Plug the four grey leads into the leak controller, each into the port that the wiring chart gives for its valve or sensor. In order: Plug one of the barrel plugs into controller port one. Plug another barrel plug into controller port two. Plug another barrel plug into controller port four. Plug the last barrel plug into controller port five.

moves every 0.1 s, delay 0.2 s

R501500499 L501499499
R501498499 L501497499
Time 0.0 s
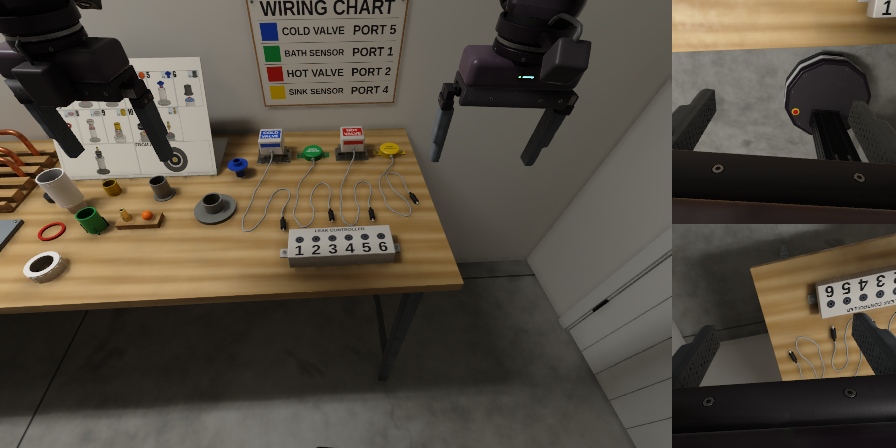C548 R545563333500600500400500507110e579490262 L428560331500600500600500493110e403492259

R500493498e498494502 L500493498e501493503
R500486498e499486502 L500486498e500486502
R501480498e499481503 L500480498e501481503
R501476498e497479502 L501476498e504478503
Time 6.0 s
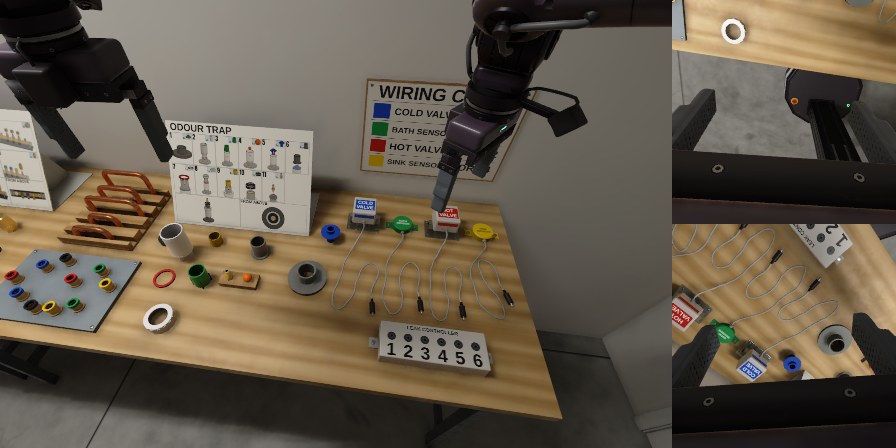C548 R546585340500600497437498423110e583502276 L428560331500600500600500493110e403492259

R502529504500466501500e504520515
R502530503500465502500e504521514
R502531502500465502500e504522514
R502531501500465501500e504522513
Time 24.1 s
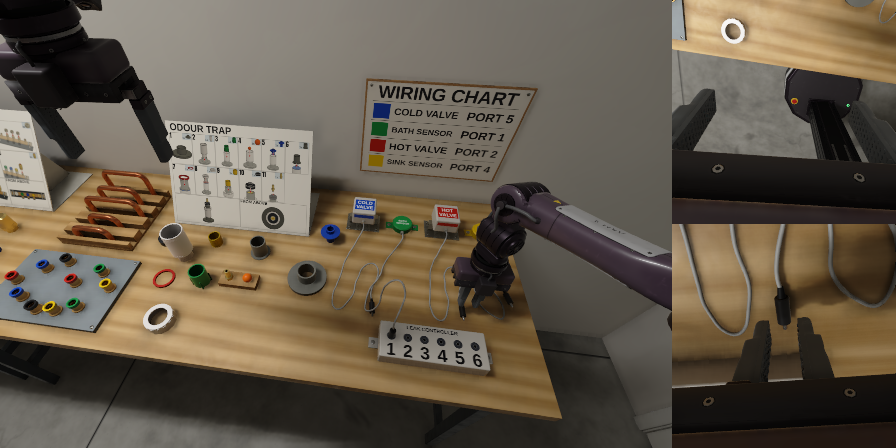C548 R575670335498599486599500487021e601575281 L428560331500600500600500493110e403492259

R499514499
R500510498
R500505499
hold
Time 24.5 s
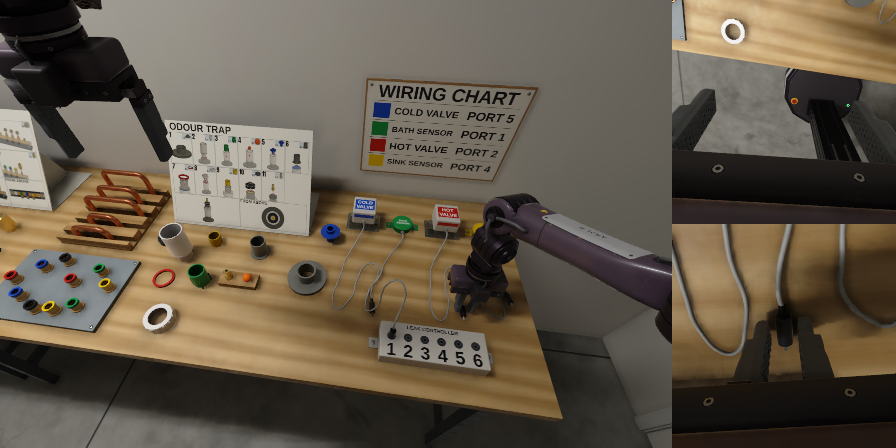C548 R575677335498599486599500489021e599576282 L428560331500600500600500493110e403492259

hold
R500499498500500500479
hold
hold
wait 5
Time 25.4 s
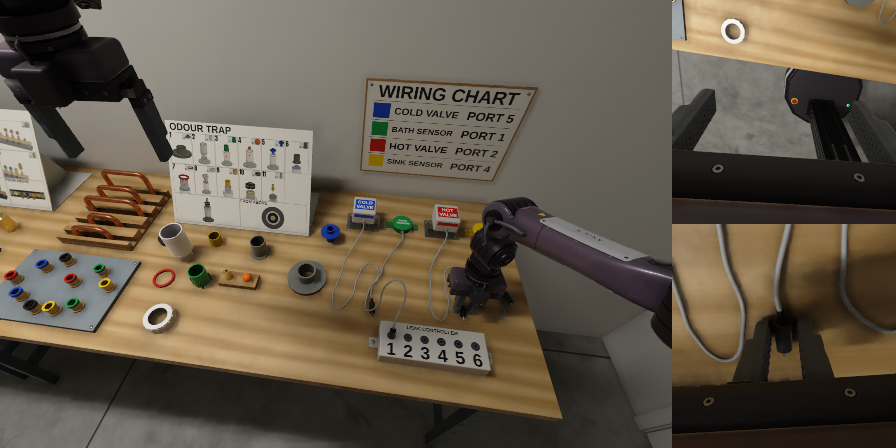C548 R575678335498599486599500489021e599577282 L428560331500600500600500493110e403492259

hold
hold
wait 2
R499487499504500500500
R500474499509499500500
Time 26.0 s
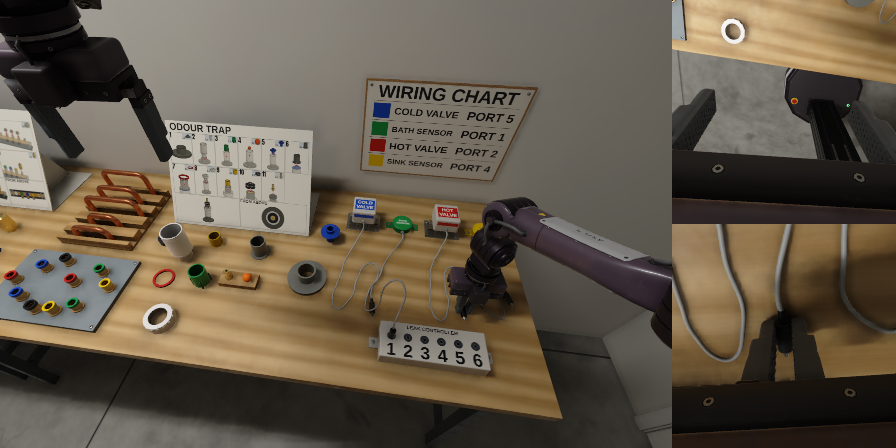C548 R575678335498599486599500489012e599577282 L428560331500600500600500493110e403492259

R501461499514499499500
R500453499517499499500
R500449499518499500500
R500449499518498500500
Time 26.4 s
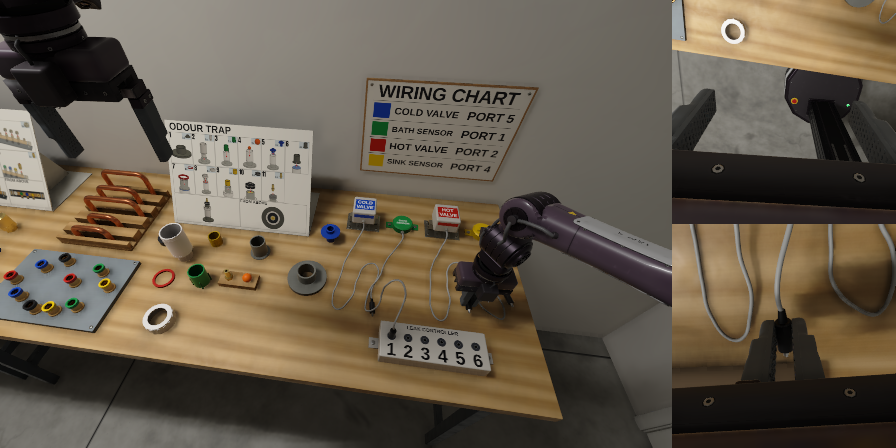C548 R575662335500600506600501490012e612570271 L428560331500600500600500493110e403492259

R499449500518498499500
R497452500518499499500
R493458498518499500500
R487465496519498500500
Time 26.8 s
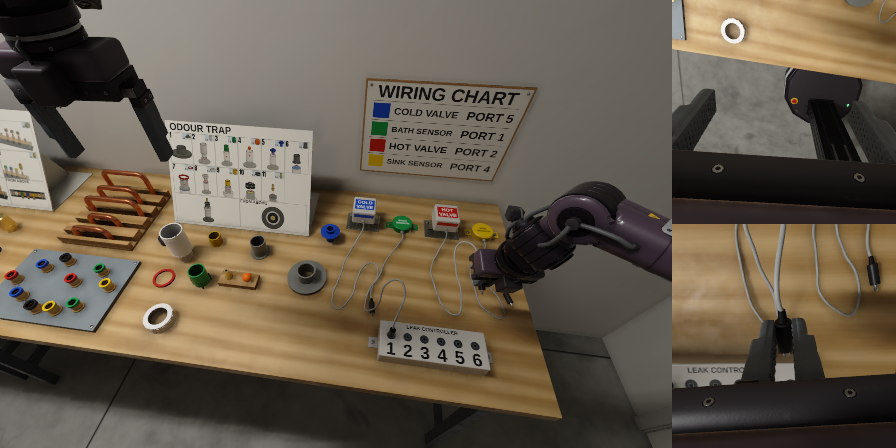C548 R575640335500594534600502493012e622562256 L428560331500600500600500493110e403492259

R479476493519498499500
R471486490519498499500
R465494489519498500500
R464497489518498500500
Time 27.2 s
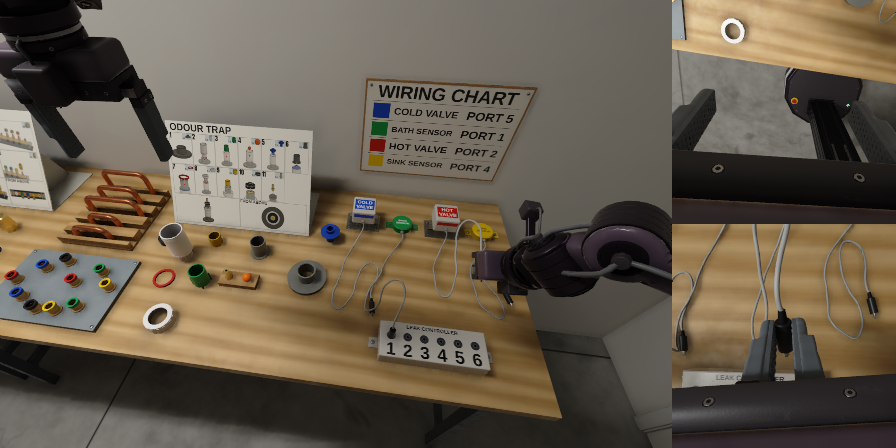C548 R566629333500580559600503496012e626560247 L428560331500600500600500493110e403492260

R472498490513499500500
R480499492509499500500e500503499
R484499494508499500500
R484498495508499501500
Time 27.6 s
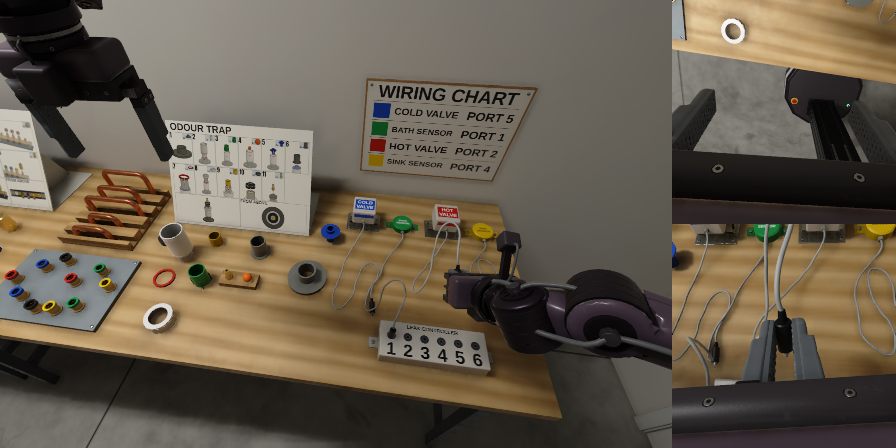C548 R554628329499567574600503499012e626563244 L428560331500600500600500493110e403492260

R484499495508499501500
R485499496508499500500
R488500496507500500500
R490500496507500500500
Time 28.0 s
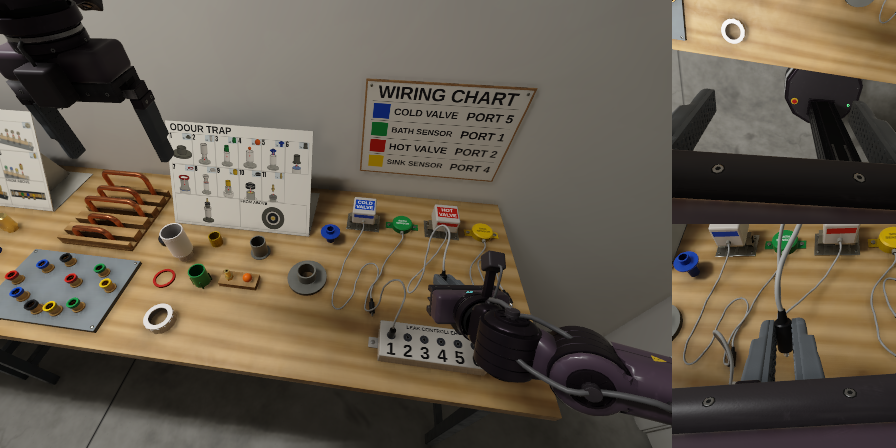C548 R547628327497558581600503501012e625567246 L428560331500600500600500493110e403492260

R491501495507500499500
R490501495507500499500
R490501495508500500500e480529519
R490509493510500500500e478537510
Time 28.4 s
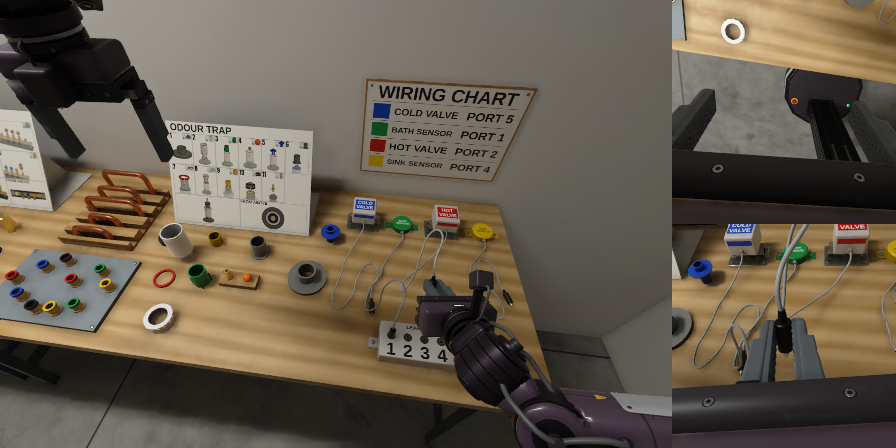C548 R542629325497551586600503502012e619576256 L428560332500600500600500493110e403492260

R489516490513500499500e477545496
R491523489516500499500e479547480
R496535487517500500500e481542470
R498542486516499500500e482535468
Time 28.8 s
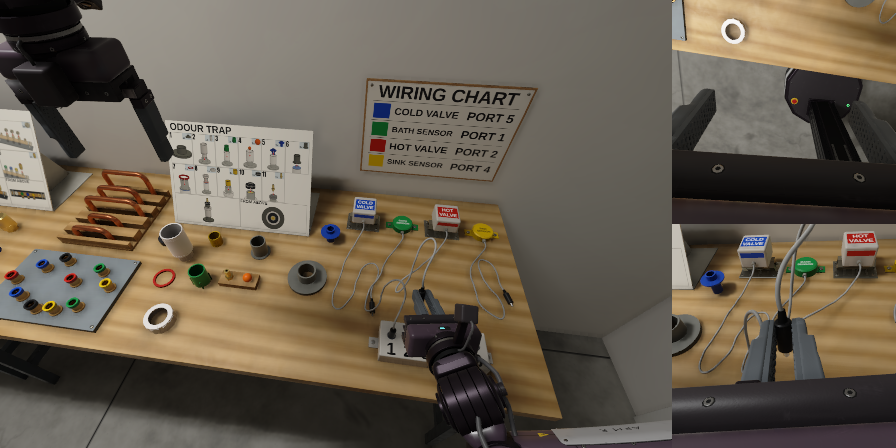C548 R538636321497534594600501502012e610595254 L428560331500600500600500493110e403492259

R499541488512499500500e482529469
R500537492508499500500e484523473
R500529495505499500500e487516480
R500519497e491510488
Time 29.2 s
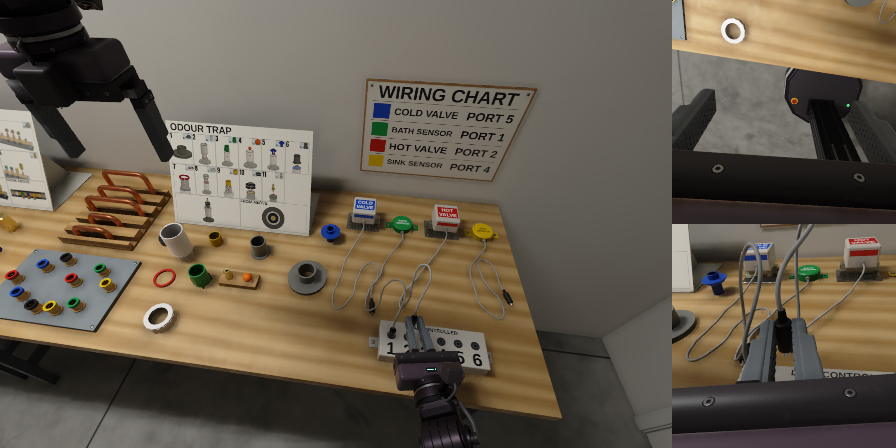C548 R537654317496515599600501504012e602608240 L428560332500600500600500493110e403492260

R500509498e496504495
R500502498500500500500
hold
hold
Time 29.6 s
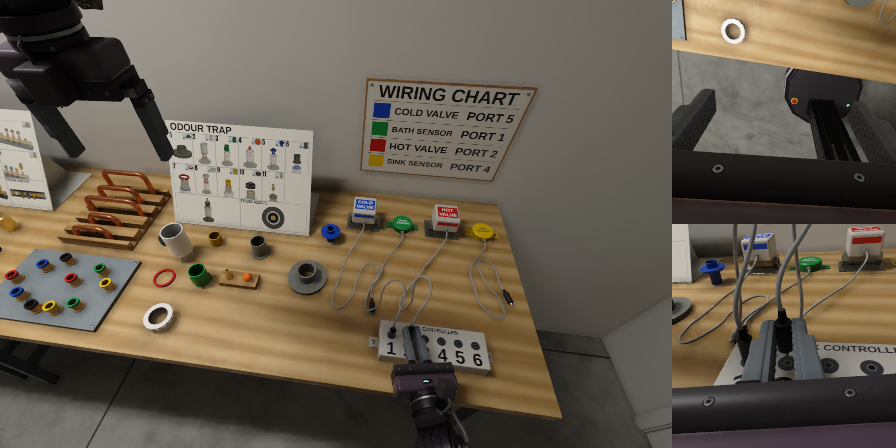C548 R537660316496513599600500504012e600611237 L428560332500600500600500493110e403492260

R501502499
R501504499e497502495
R500505499e497503492
R500504499e497503494
R500504499e497503495
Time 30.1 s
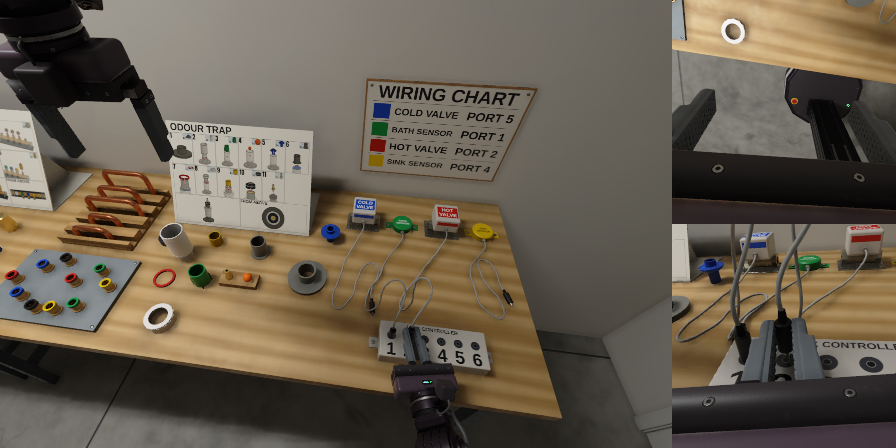C548 R538662316496513599600500504012e599612235 L428560332500600500600500493110e403492260

R500505499e497503495
R500507499499500500500e497503494
R501509499498500500500e497502495
R501510499497500499500e498502497
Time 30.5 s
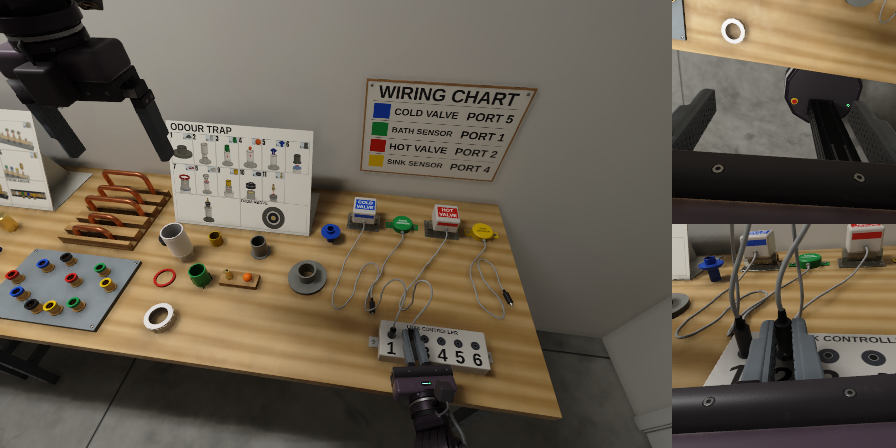C548 R537663316496512599600501504012e598613232 L428560332500600500600500493110e403492260

R500512499496500499500
hold
R501509499
hold
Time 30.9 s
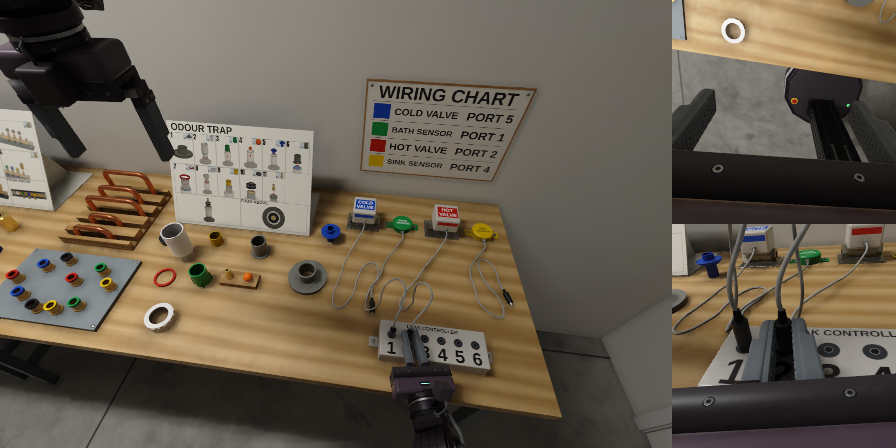C548 R538664317496513599600500504012e597614232 L428560332500600500600500493110e404492261

hold
R501504499498500500500
R501499499499500500500e501499496
R501498499500500500500e501499495
hold
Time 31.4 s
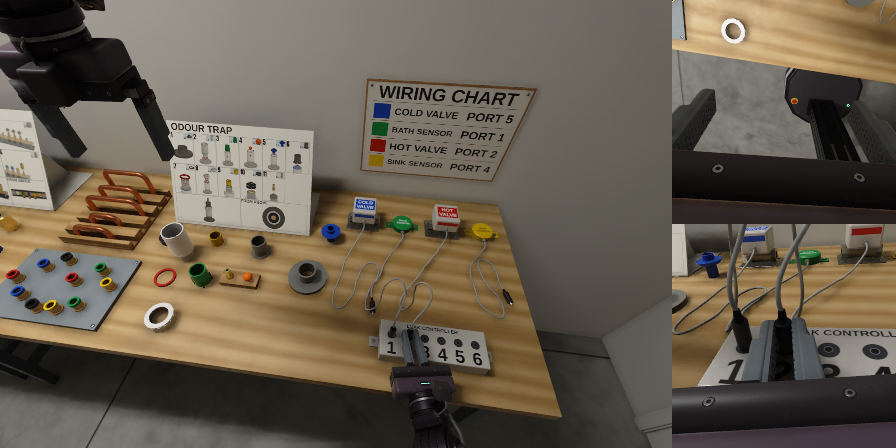C548 R538664316496513599600500504012e597613231 L428560332500600500600500493110e404492261

hold
hold
R501498499501500500510
R501498499501500500509
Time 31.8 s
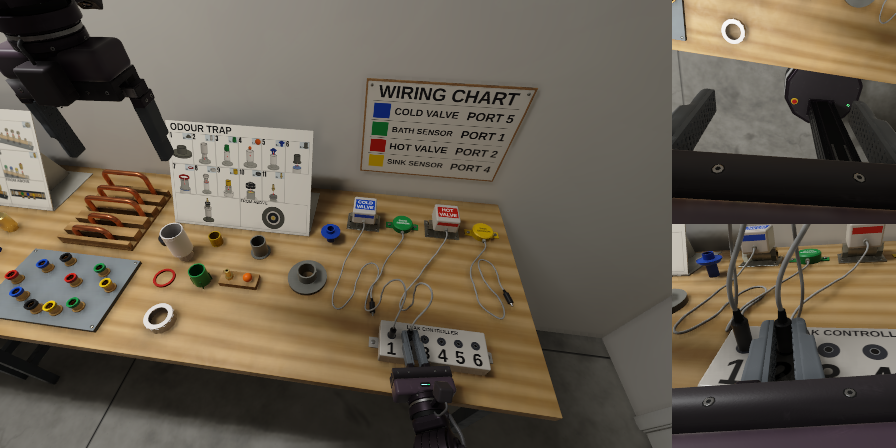C548 R537664316496513599600500504012e597613230 L428560332500600500600500493110e403492260

hold
hold
hold
hold
R499499498499500500500
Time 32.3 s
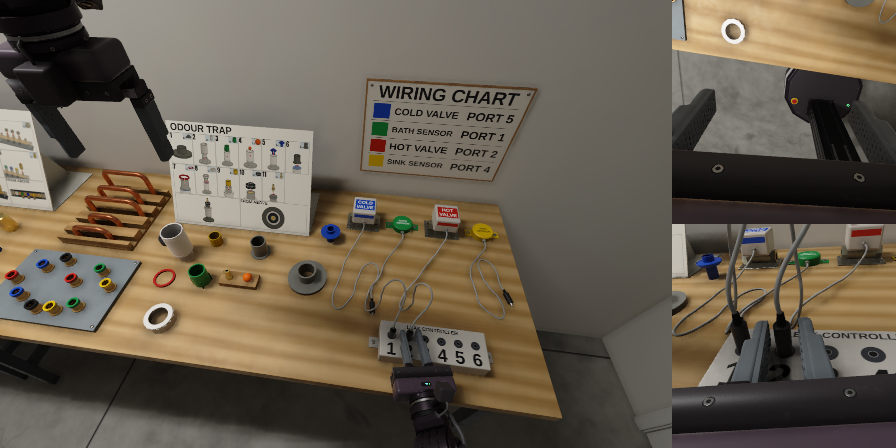C548 R538664316496512599600500504021e597613230 L428560332500600500600500493110e403492260

R500492490497500500500
R501482482496500499500e513490485
R501468483493499499500e519484485
R501456489491499500500
